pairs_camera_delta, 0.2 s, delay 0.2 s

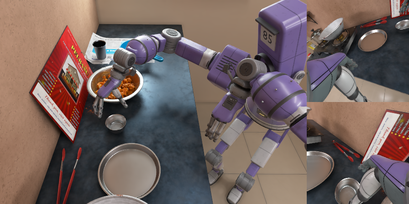R -172 34 945, 15 87 47, -89 32 -31, 96, tips 15 -12 123, 21 106 124, 4 106 125, -13 107 122. L 233 78 804, 9 62 78, 70 -60 39, 96, tips 15 12 123, 21 -106 124, 4 -106 125, -13 -107 122. Camera 1652, 1 -69 -72

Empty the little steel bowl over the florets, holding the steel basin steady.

R: position x=+2 y=+29 z=+18 rotation rx=-0.5 ry=-0.2 rz=+0.3 thumb thumb_x=+0 thumb_y=+0 thumb_z=+0 index index_x=+0 index_y=+0 index_z=+0 ring ring_x=+0 ring_y=+0 ring_z=+0 | L: position x=+0 y=+0 z=+0
